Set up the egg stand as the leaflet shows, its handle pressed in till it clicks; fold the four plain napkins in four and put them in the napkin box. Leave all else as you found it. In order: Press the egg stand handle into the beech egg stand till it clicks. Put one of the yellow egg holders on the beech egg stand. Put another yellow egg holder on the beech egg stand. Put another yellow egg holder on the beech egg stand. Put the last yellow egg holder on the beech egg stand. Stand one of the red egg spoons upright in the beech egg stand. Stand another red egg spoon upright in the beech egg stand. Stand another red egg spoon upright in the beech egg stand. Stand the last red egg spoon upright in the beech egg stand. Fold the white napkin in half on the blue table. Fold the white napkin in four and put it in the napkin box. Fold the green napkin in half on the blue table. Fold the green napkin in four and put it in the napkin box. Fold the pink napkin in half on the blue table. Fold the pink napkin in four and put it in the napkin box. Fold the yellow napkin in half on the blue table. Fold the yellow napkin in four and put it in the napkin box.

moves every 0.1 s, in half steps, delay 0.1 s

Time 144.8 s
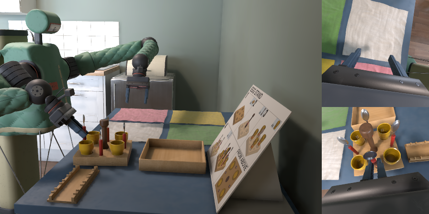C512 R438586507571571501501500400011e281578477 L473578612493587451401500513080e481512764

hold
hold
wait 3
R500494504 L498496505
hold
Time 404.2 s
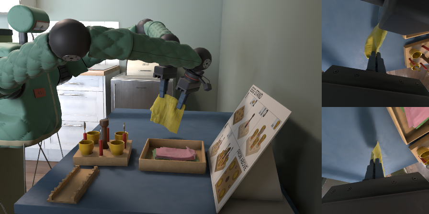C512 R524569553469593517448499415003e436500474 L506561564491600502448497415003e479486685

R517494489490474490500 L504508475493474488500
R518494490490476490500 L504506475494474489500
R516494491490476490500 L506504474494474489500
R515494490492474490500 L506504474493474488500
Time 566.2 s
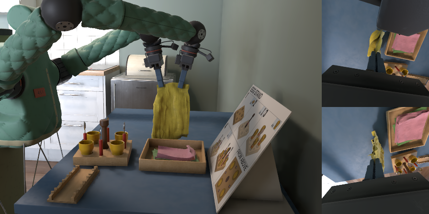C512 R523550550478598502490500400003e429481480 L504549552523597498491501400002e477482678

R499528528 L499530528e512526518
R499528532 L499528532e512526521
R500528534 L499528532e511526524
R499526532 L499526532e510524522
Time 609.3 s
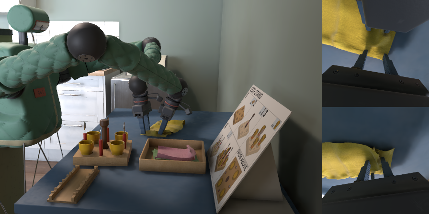C512 R504604577469595508480502402031e444503485 L487604580515599496469501405044e485511702

R497502499500500500506
R498502496
R496502493502500499514
R497502490
R496502489500500500507
R496502489
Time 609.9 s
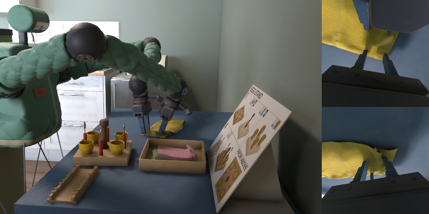C512 R504604576469595509480502402052e444503484 L487604580515599496470501405044e485511702

R497500490500500500507
R497500490
R497500490
hold
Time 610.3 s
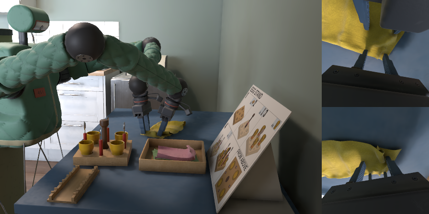C512 R504604575469595508480502402059e443503483 L487604580515599496469501405044e485511702

hold
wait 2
R496502497
R496502497498500501500
hold
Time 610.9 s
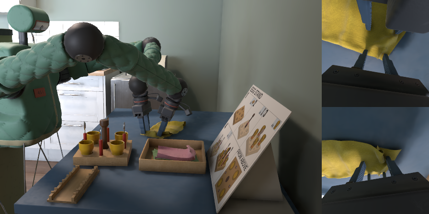C512 R504604574468595508480501402059e443502483 L487604580516599496469501405044e485511702

hold
R499504498
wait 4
R497502499500500500500
hold
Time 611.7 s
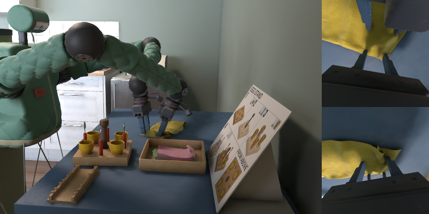C512 R504604574468594507480500402059e443502483 L487604580516599496469501405044e485511702

hold
R498504501500500500508
R500502504
R499502507500500500516
R500502509
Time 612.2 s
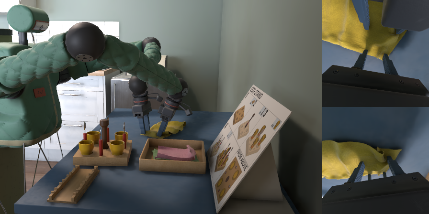C512 R504604575468594506480500402074e444502484 L487604580515599496469501405044e485511702

R499504510502500499509
R499504510
R498502508500500500508
R499504510
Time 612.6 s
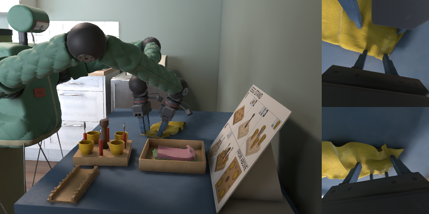C512 R505604576468594507480500402091e445503486 L487604580515599496469501405044e485511702

R498504508
hold
hold
hold
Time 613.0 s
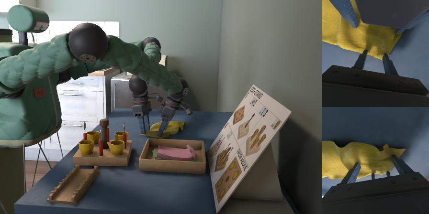C512 R505604578468594507480500402091e445503486 L487604580515599496469501405044e485511702

R498496501492500502500
R498494501486500503500
R496496502489500501500
hold
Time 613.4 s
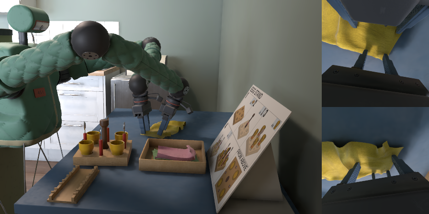C512 R505603578467594501480494402091e446501490 L487604580515599496469501405044e485511702

hold
hold
R496500497
R495498496
R495498491
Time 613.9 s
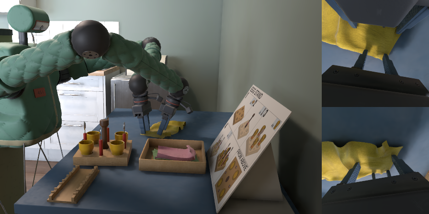C512 R505603578467594501480494402091e446500490 L487604580515599496469501405044e485511702

R493498488
R491498484
R491500484
R491500484
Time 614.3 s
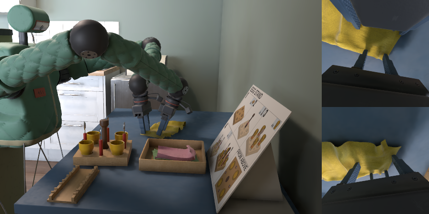C512 R504603575467594501480494402091e445500487 L487604580515599496469501405044e485511702

R493498483
R493498483
R492500486
R493500488
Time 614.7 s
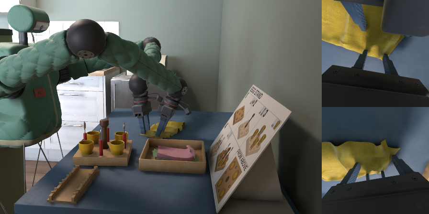C512 R503603572467594501480494402091e443500485 L487604580515599496469501405044e485511702

R495500491
hold
R496498497
hold
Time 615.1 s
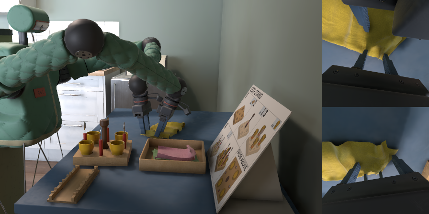C512 R502603571467594501480494402091e443500484 L487604580515599496469501405044e485511702

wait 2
R497494499 L497496499
R500488500500500500495 L497490499
R504478498 L497482499
R506468499499500498490 L498474501
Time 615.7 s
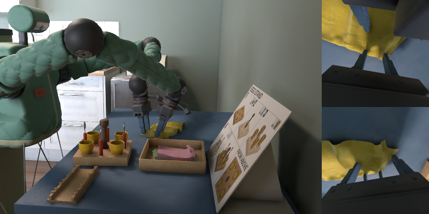C512 R502602571467594501480493402091e442499484 L487603580515599496469501405044e485511703

R515466503500504496500 L499468503499502498503
R524468507498506492492 L502466508
R533474509498510488500 L506472515500504500500
R539480513498512483492 L511478519501506502500
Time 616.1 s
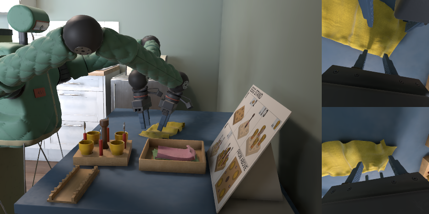C512 R507595572471596501476493403073e442496486 L488597581516599495468500405047e483508706

R542486514499514482500 L513480523500508500500
R544484514498514480492 L512478526500510500500e491502530
R543482513497514481500 L512480526500510500500e491504530
R542482514499514482495 L512480526500508500503e491504530
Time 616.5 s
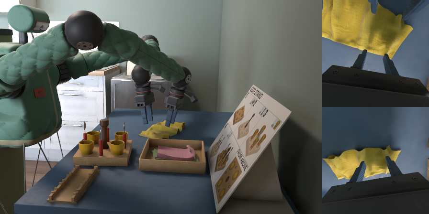C512 R516592575483599502466496406057e442492490 L491593587515599494462500407047e481508713

R539486513499512482500 L511482524500508500500e492506527
R533488509499510485500 L511484519500506500500e494506519
R523490505499508489500 L507488512500504500500
R513492502499504494500 L504492507
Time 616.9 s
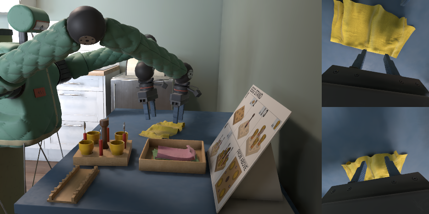C512 R525590577495600501457499410052e443489493 L493590592515599493457500410050e478507718

R504494500 L499494503500502500500
R499496498499500498497 L497496499
hold
hold
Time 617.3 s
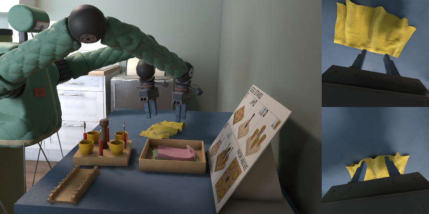C512 R526590578497600501457499410049e443489494 L494589592514599493456500410050e478507719

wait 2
R496498497
R493500495503502501497
R487504489
R483508482
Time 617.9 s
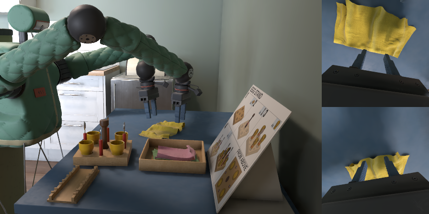C512 R524591576496600502456500410046e442489492 L494590592514599493456500410050e478507719

R480510477500502500496
R478512476501502502492e497510486
R476512477503502501500
R476512477502502499496
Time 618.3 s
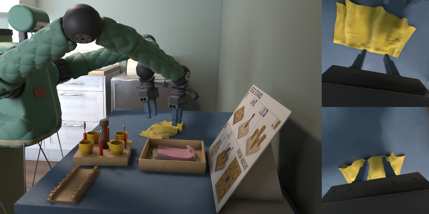C512 R520593572496600503455501411038e439489488 L494590592514599493456500410050e478507719

R475514475501502502500
R476514477501502502497
R478516480
R480520481
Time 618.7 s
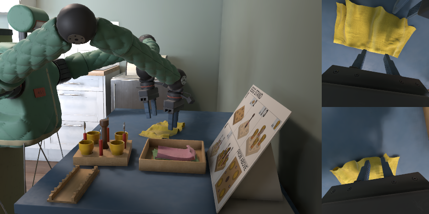C512 R515598567496600503454501411031e437490483 L494590592514599493456500410050e478508719

R486522487
R492520493
R496514497
R497508499
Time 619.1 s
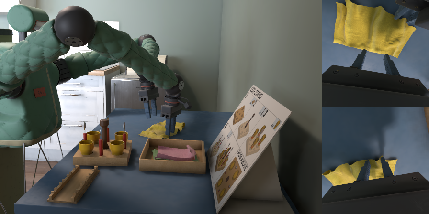C512 R514602565495600503454501411031e437492481 L494590592514599493456500410050e478508719

R497502499
hold
hold
R500498500
R500504500
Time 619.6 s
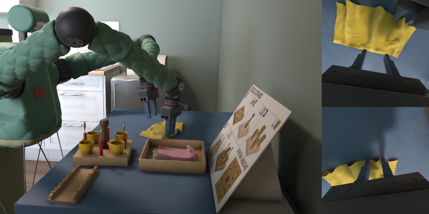C512 R514603565495600503454501411031e437492481 L494589592514599493456500410050e478507719

R499512503
R498510501
R497506499
R497504499
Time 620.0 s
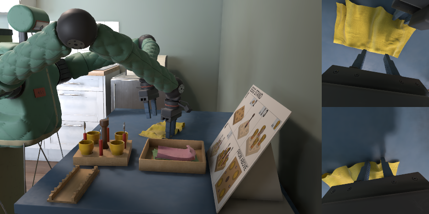C512 R514605566495600503454501411031e438493482 L494589592514599493456500410050e478507719

hold
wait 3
R497504499
R497504499498500501500
hold
